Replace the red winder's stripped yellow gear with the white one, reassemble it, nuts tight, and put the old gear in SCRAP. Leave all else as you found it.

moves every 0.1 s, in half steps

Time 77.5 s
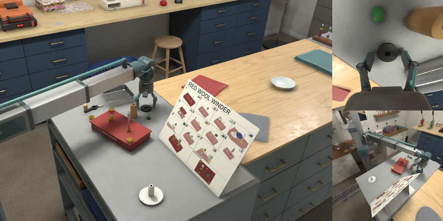C534 R481741620500600500400500496070e464685602

R498444489500502500500
R497426478500504500500
R493412455500510500500
R490406433500514500500
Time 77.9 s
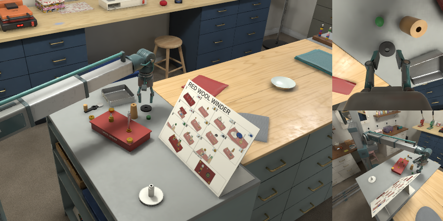C534 R481729615500600500400500499036e463675599

R484406409500520500500
R482410393500524500500
R480418381500526500500
R479426376500528500500
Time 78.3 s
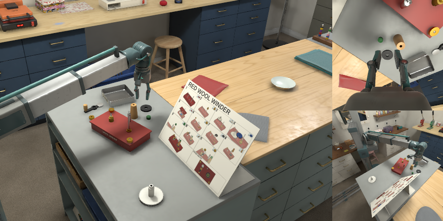C534 R478714597500600500401500513035e460662583

R481438370500530500500
R479444366500530500500
R479456363499532502500
R477466359497532500500
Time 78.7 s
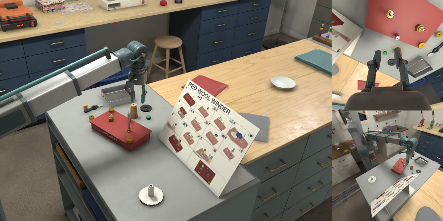C534 R474704575500600501405500530035e455653562

R478484357497532500500
R478500357498532499500
R477528365500530500500
R479554376500528500500
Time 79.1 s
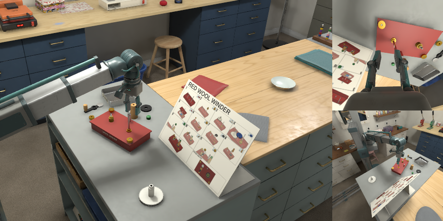C534 R470705551500600500412500547035e450653541

R483582401499522502500
R489596427500516500500
R493588458498510499500
R498570479
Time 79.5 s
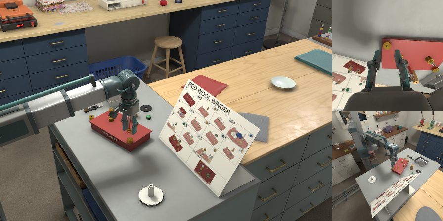C534 R468720539500600500417500555035e447665527

R499546492
R498530499
hold
hold
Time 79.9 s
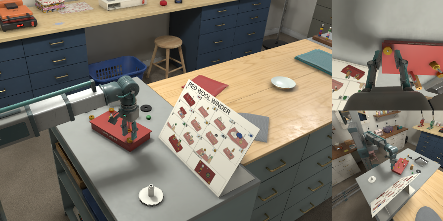C534 R468725539500600500417500556035e446671527

hold
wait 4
R500510500
R501520498
R501528498
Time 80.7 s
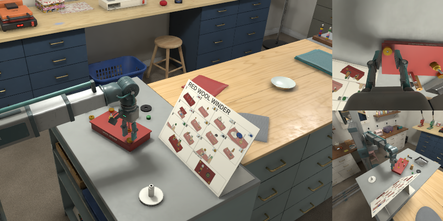C534 R468726539500600500417500556035e446672527

R500528500
R500524500
R500516500500500500480
hold
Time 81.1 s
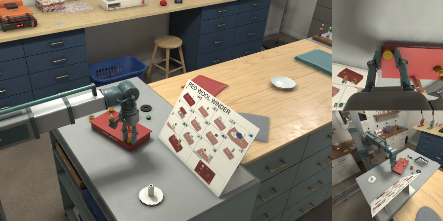C534 R468731539500600500417500556035e446676527

hold
hold
hold
hold
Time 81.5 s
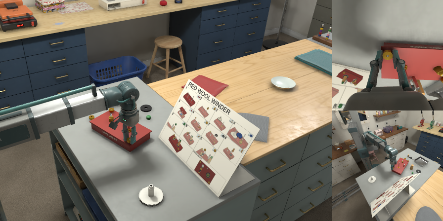C534 R468731539500600500417500556025e446676527

R502500501500492500500
R502500501500452500500
R502500501500402500500
R502500501500366500500
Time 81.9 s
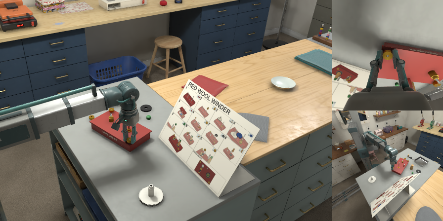C534 R468731539500600500407500536025e446676527

R502500501500350500500
R500500500500346500500
R500500500500346500500
R500500500500346500500
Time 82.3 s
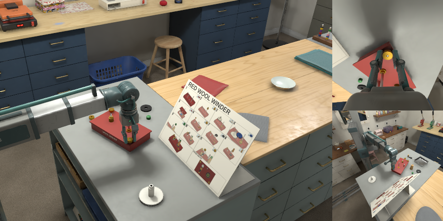C534 R468731539500600500412500452025e446676527

R500500500500346500500
R500500500500346500500
R500500500500346500500
R500500500500346500500
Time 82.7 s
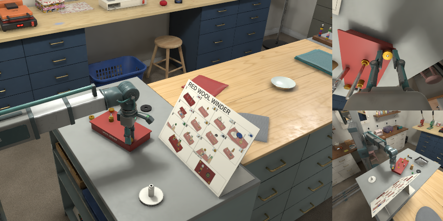C534 R468731539500600500483500402025e446676527

R500500500500346500500
R500500500500348500500
R500500500500348500500
R500500500500346500500
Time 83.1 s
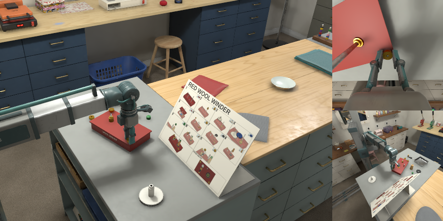C534 R468731539500600500565500424025e446676527

R500500500500346500500
R500500500500346500500
R500500500500346500500
R501500498500346500500
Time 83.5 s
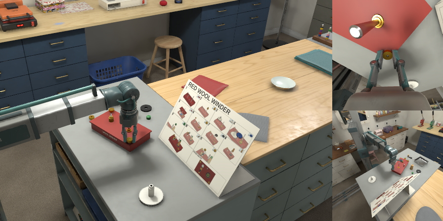C534 R468731539500600500600500503025e446676527

R501500498500346500500
R501500498500346500500
R501500498500346500500
R500500500500346500500
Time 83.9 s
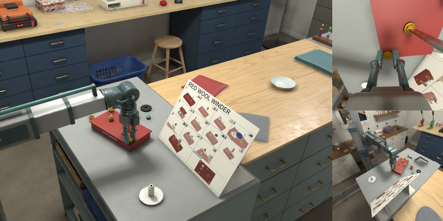C534 R468731539500600500560500580025e446676527

R500500500500356500500
R500500500500396500500
R501502498500444500500
hold
